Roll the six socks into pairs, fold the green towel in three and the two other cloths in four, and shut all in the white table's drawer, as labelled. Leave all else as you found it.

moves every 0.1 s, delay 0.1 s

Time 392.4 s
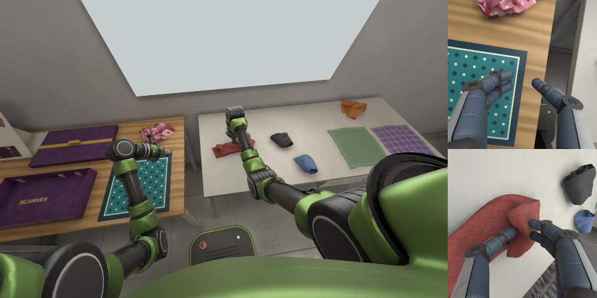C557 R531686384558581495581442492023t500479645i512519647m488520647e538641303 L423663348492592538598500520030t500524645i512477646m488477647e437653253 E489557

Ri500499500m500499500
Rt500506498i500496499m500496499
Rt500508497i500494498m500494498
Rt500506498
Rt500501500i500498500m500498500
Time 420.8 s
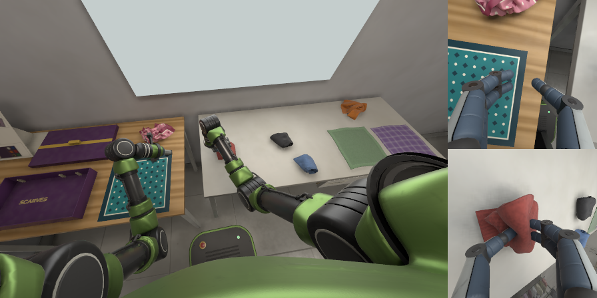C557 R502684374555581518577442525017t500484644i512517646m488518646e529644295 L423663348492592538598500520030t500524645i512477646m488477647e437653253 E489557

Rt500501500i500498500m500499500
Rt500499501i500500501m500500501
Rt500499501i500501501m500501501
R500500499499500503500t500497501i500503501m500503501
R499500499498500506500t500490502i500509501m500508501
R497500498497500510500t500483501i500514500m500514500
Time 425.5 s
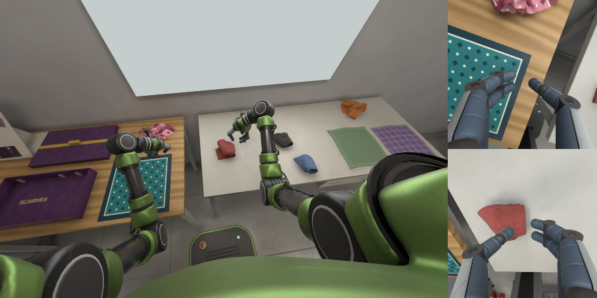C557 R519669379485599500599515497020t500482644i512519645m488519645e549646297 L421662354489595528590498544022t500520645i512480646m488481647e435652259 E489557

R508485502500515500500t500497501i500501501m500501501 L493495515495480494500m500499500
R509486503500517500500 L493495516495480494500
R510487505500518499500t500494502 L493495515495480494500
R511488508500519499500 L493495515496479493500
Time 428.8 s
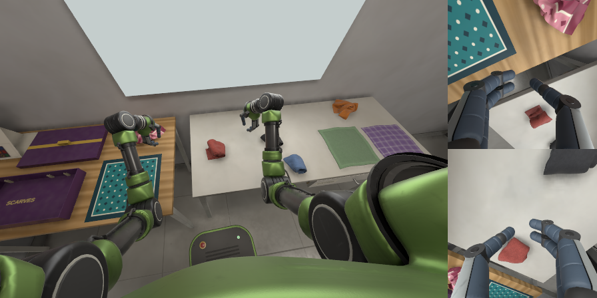C557 R532658392493600507566510426024t500479646i512520646m488520646e551645299 L414658370503599510535490593024t500521645i512480646m488480647e431645275 E489557

B490449497
B489444497
B489440498
B488437497
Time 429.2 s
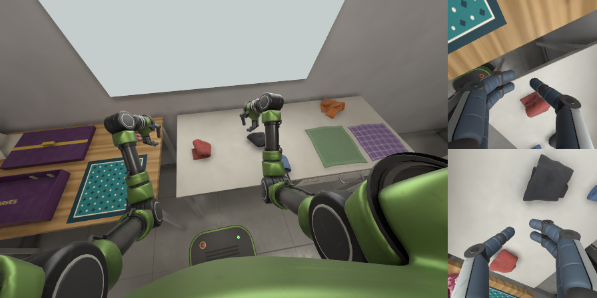C557 R532658392493600507566510426024t500479646i512520646m488520646e551645299 L414658370503599510535490593024t500521645i512480646m488480647e431645276 E489557

B487434497
B487432497
B486429497
B486427496
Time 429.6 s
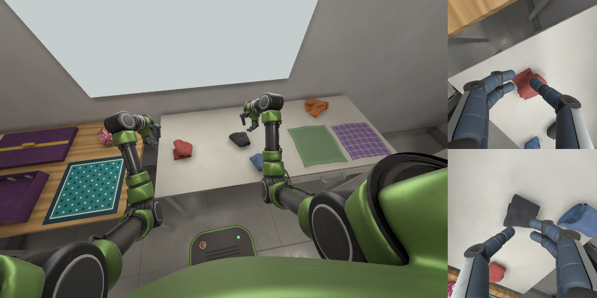C557 R532658392493600507566510426024t500479646i512520646m488520646e550645299 L414658370503599510535490593024t500521645i512480646m488480647e430645276 E489557

B485425496
B485424496
B485422496
B485422497
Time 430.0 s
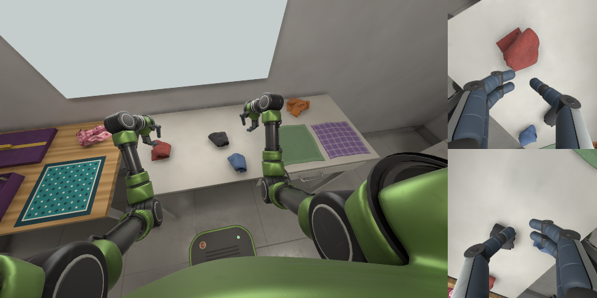C557 R532658392493600507566510426024t500479646i512520646m488520646e550645299 L414658370503599510535490593024t500521645i512480646m488480647e430645276 E489557

B485422497
B485423496
B485424496
B485425497
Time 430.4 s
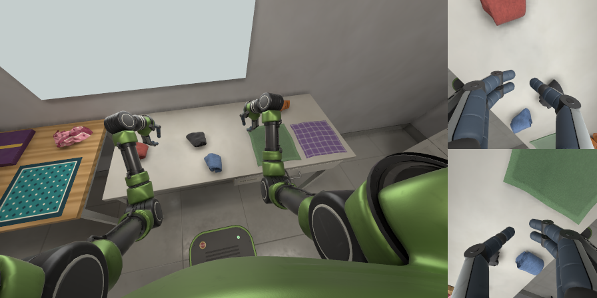C557 R531658392493599507566510426024t500479646i512520646m488520646e554645299 L414658370503599510535490593024t500521645i512480646m488480647e434645276 E489557

B485426497
B486428496
B486430496
B487433497
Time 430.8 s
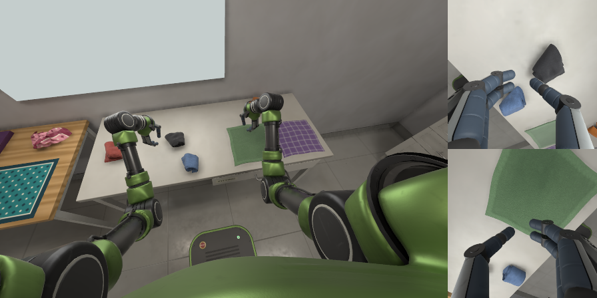C557 R531658392493599507566510426024t500479646i512520646m488520646e554645299 L413658370503599510535490593024t500521645i512480646m488480647e433645276 E489557

B488436497
B489440497
B489444497
B490448498
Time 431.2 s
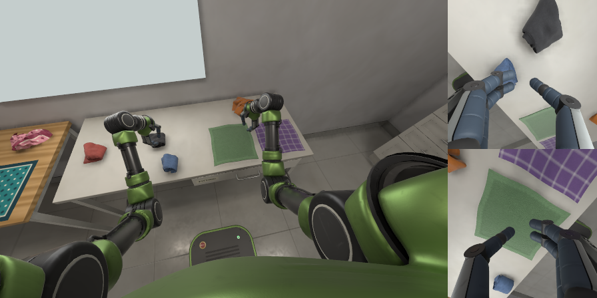C557 R531658392493599507566510426024t500479646i512520646m488520646e550645299 L413658370503599510535490593024t500521645i512480646m488480647e429645276 E489557

B491452498
B491457498
B492462498
B493467498
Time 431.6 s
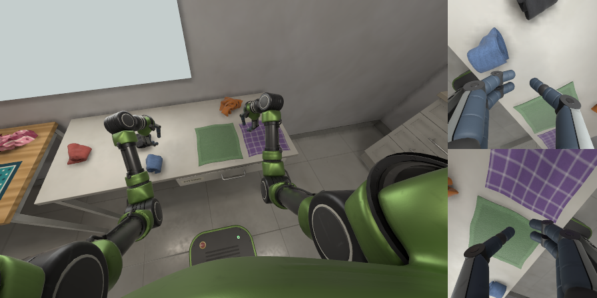C557 R531658392493599507566510426024t500479646i512520646m488520646e550645299 L413658370503599510535490593024t500521645i512480646m488480647e429645276 E489557

B495471499
B496477499
B497483499
B497488499
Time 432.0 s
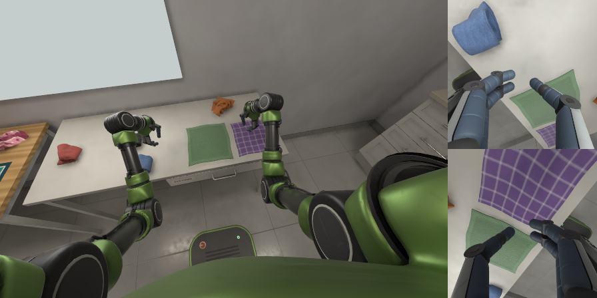C557 R531658392493599507566510426024t500479646i512520646m488520646e550645299 L413658370503599510535490593024t500521645i512480646m488480647e430645276 E489557

hold
hold
hold
hold
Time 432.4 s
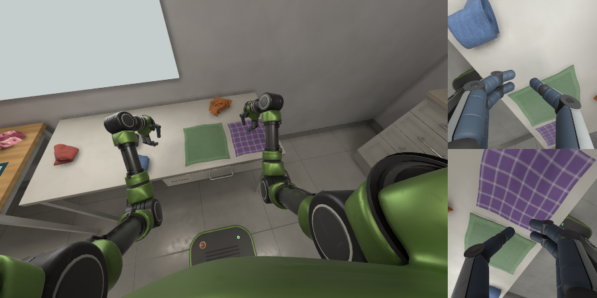C557 R531658392493599507566510426024t500479646i512520646m488520646e550645299 L413658370503599510535490593024t500521645i512480646m488480647e429645276 E489557

hold
hold
hold
E507493
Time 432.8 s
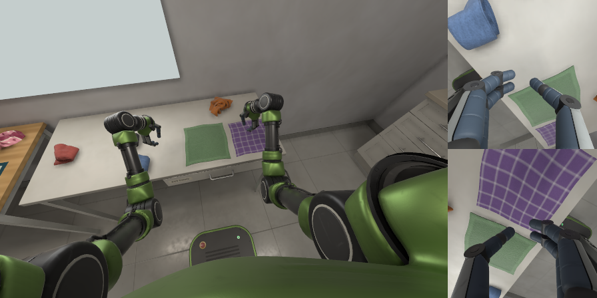C557 R532658392493600507566510426024t500479646i512520646m488520646e550645299 L414658370503599510535490593024t500521645i512480646m488480647e430645276 E489557

E521478
E534464
E533465
hold
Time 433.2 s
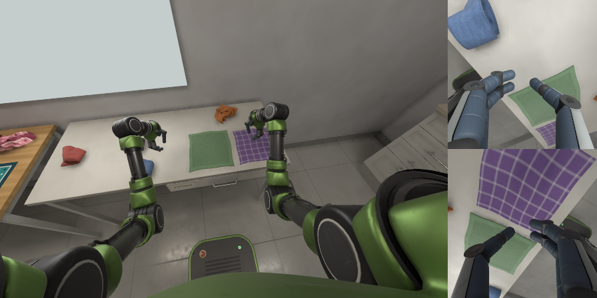C553 R541659389493599508562510422024t500479646i512520646m488520646e554646295 L422659374504599509540490591024t500521645i512480646m488480647e433646279 E493553

hold
hold
hold
hold
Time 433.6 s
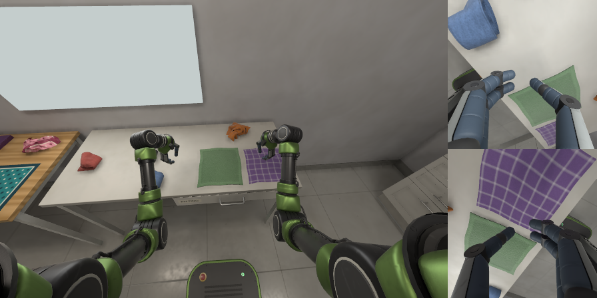C549 R553660384494599508555510417024t500479646i512520646m488520646e559647289 L433660378504599509547490588024t500521645i512480646m488480647e436648283 E497549

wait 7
R494500505 L506500506499500500500
R487500513499501499500 L513500514499499501500
R478502522498502498500 L522502524498499501500
R473503528497502498500 L527504530497498502500
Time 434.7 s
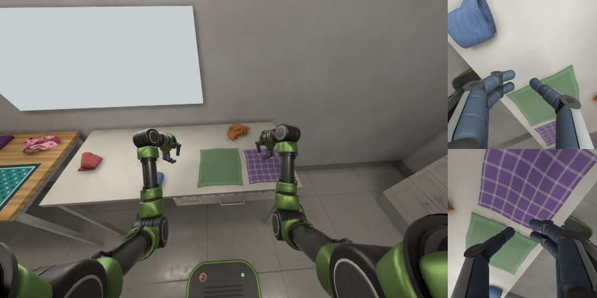C549 R551660387495600507555509417024t500479646i512520646m488520646e558647291 L435660381504600508547491588024t500521645i512480646m488480647e437647285 E497549

R470506530497502498500 L530506533496498502500
R469508531497502498500 L530508534
R470511530497502498500 L530511533497498501500
R470513530498502498500 L529514532498498501500
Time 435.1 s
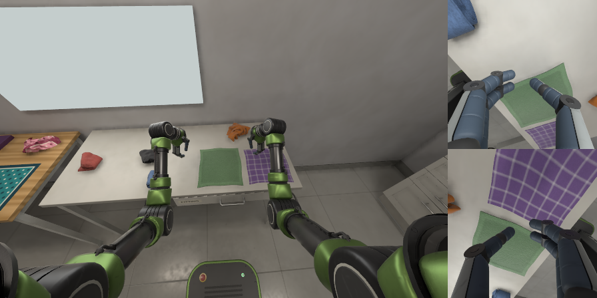C549 R540663398497600503553504415024t500479646i512520646m488520646e553640301 L446663393502600503545496589024t500521645i512480646m488480647e441640295 E497549

R471516530499502498500 L529516532498499501500
R471519530499502499500 L528519532498499501500
R472521529499501499500 L527521531
R472523528 L527523530
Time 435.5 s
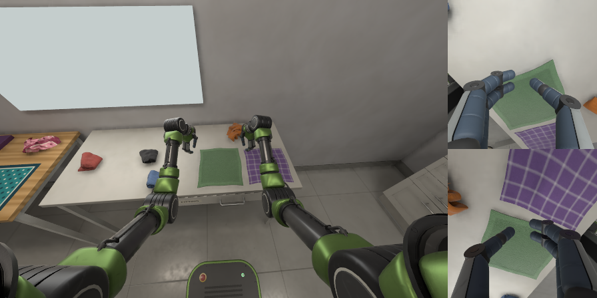C549 R530670408499600500551500414024t500479646i512520646m488520646e548633309 L456670404500600500544500590024t500521645i512480646m488480647e446634304 E497549

R474525526 L525525529
R475528525 L523528527
R478532523501501500500 L520532525
R481534520 L517534521
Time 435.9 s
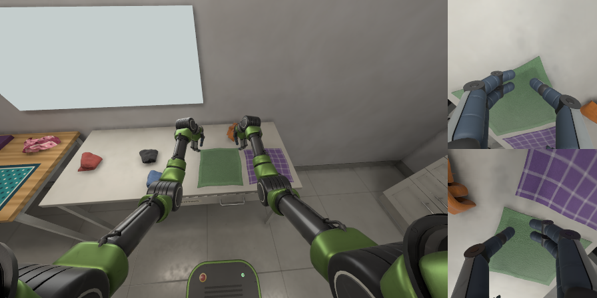C549 R523678416500600499551500414024t500479646i512520646m488520646e545628314 L463678412500600500544500590024t500521645i512480646m488480647e448628309 E497549

R486530514 L513530516
R491522509 L508522510
R495512504 L504512504
hold
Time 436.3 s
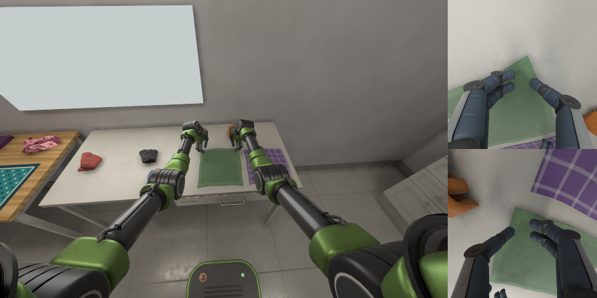C549 R518688421500600499551500414024t500479646i512520646m488520646e542619321 L467688418500600500544500590024t500521645i512480646m488480647e451619316 E497549

hold
R500499498 L500499498500500501500
hold
hold
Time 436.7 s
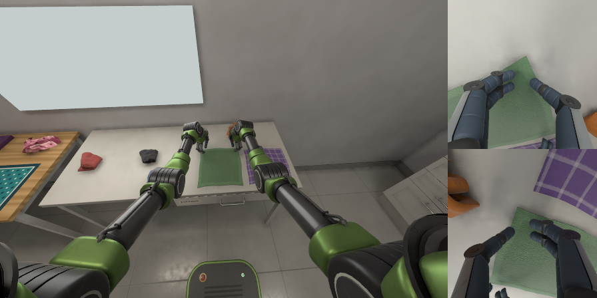C549 R518688422500600500551500414024t500479646i512520646m488520646e541618322 L467688418500600500544500590024t500521645i512480646m488480647e451618317 E497549

hold
R500501498 L501501498
R500503498499500499500 L501503498
R500506499 L501506497499500500500
R499508499 L500508497
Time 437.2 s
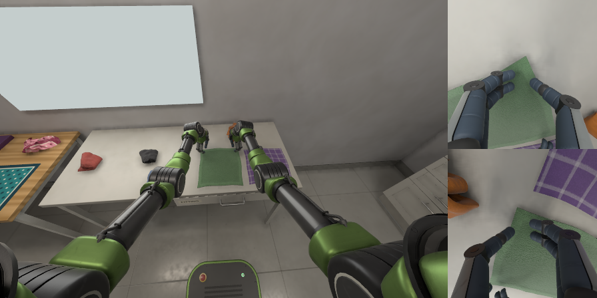C549 R518689422500600500551500414024t500479646i512520646m488520646e541617322 L467689418500600500544500590024t500521645i512480646m488480647e452617317 E497549

R500509498499500500500 L500509498
R500509498 L500509497
R500506498 L500507497
R500505497 L500505497
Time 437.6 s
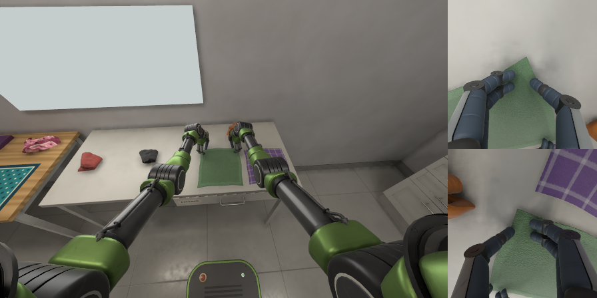C549 R518693422500600498551498414024t500479646i512520646m488520646e540611326 L467693418500600499544501590024t500521645i512480646m488480647e452615319 E497549

L500502498
hold
Li500500501
hold
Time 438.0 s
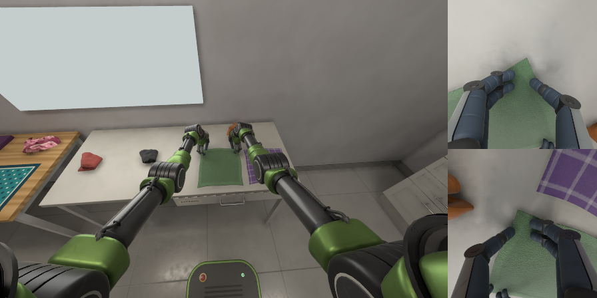C549 R518694423500600499551499414024t500479645i512520646m488520646e540610327 L467694419500600499544501590023t500520645i512480646m488480647e452613320 E497549

Lt500501501
Rm500500501
Rt500505500i500496500m500496500 Lt500496500i500505500m500505500
Lt500495500
Rt500505500i500495500m500495500 Lt500495500i500506500m500505500
Rt500505500i500495500m500495500 Lt500495500i500506500m500505500
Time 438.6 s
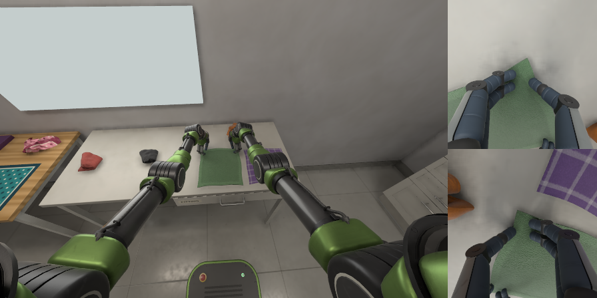C549 R517694423500600499551499414019t500482646i512518646m488518646e540610327 L467694419500600499544501590019t500518646i512482647m488482647e452613320 E497549

Rt500505500m500495500 Lt500494500i500505500m500505500
Rt500505500i500495500m500495500 Lt500494500i500506500m500505500
Rt500506500i500495500m500495500 Lt500494500i500506500m500505500
Rt500506500m500495500 Lt500493499i500506500m500505500
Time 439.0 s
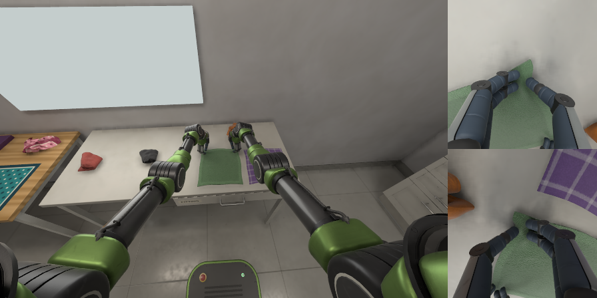C549 R517693423500600499551499414010t500486646i512513646m488513647e540610327 L468694419500600499544501590009t500514646i512488647m488487647e452613320 E497549

Rt500502499i500495500m500495500 Lt500493499i500506500m500505500
Ri500495500m500494500 Lt500493499i500506500m500506500
Rt500500499i500495500m500494500 Lt500498499i500506500m500506500
Ri500495500m500494500 Li500506499m500506499
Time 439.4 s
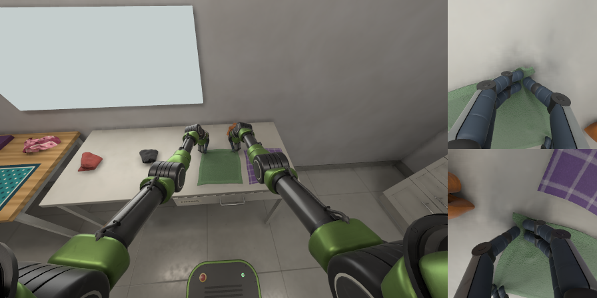C549 R517693423500600499551499414003t500487646i512507647m488508647e540610327 L468693419500600499544501590000t500509646i512494647m488493647e452613320 E497549

Ri500495500m500493499 Lm500507499
Ri500495500 Lt500488495i500508496m500508496
Rt500506498i500496499m500495498 Lt500478489i500514492m500514492
Rt500516493i500490494m500488494 Lt500472484i500518489m500519489
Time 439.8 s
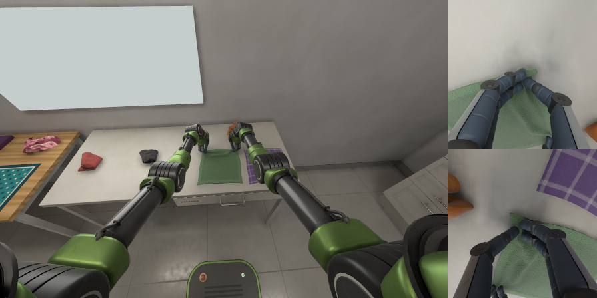C549 R517693423500600499551499414001t500486646i512504647m488504647e540610327 L467694419500600499544501590000t500509646i512499646m488496647e452613321 E497549

Rt500525487i500483490m500481490
Rt500526486i500481489m500480489
Ri500482490 Lt500478487
hold
hold
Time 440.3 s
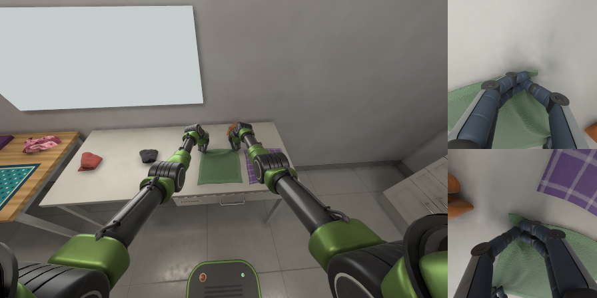C549 R517694423500600499551499414000t500489645i512503646m488502646e540610327 L467694419500600499544501590000t500505644i512501645m488495647e452613320 E497549

R501498496501500500500 L499497497
R501494496502500501500 L499494496502500499500
R501489495504500502500 L499489495504500498500
R502484494505500503500 L500485494506500497500
R501482491506500503500 L500482492507500497500
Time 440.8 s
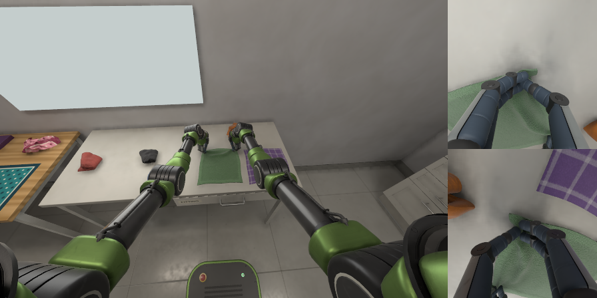C549 R517692422499600500551501414000t500489645i512503646m488502646e541616323 L467692418501600501544499590000t500504644i512501645m488495647e451618317 E497549

R501482490507500504500 L500482490507500497500
R501484489508500505500 L500483489508500496500
R502485489508500505500 L500485489508500496500
R501488489507500504500 L499488489507500496500
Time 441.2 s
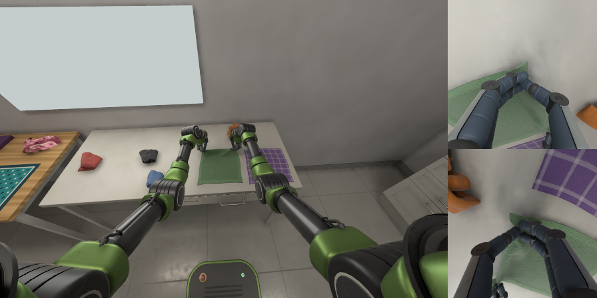C549 R518686420494599509551511414000t500489645i512503646m488501646e544630312 L468686416505599510543489589000t500504644i512501645m488495647e450630307 E497549

R501490491505500503500 L499491491506500497500
R500494494503500502500
L500497497
hold
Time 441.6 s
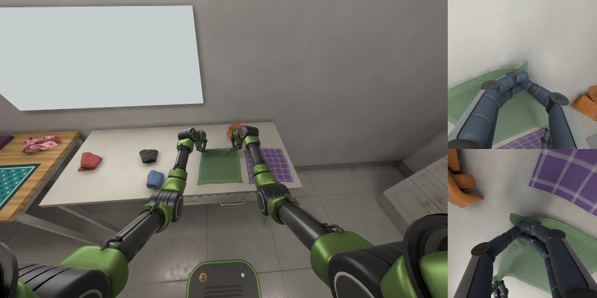C549 R518683417491598515550517415000t500489645i512503646m488501646e545634308 L467684414508598516543482588000t500504644i512501645m488495647e449635302 E497549

hold
Ri500488493
hold
hold
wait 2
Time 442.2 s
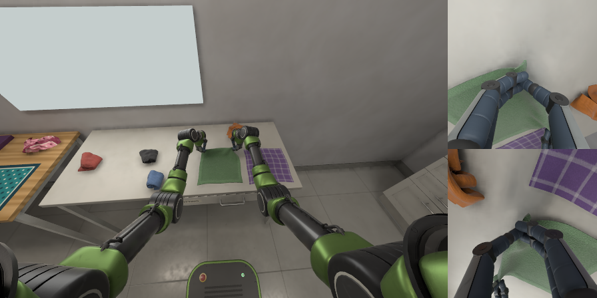C549 R518683417491598515550518415000t500493643i512497644m488501646e545634308 L467683413508598517543482588000t500504644i512501645m488495647e449635302 E497549

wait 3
R501496498503500501500 L500496497503500499500
R501492497506500503500 L500492495505500498500
R502488494509500505500 L499488491509500496500
R502485491512500507500 L499485488511500494500
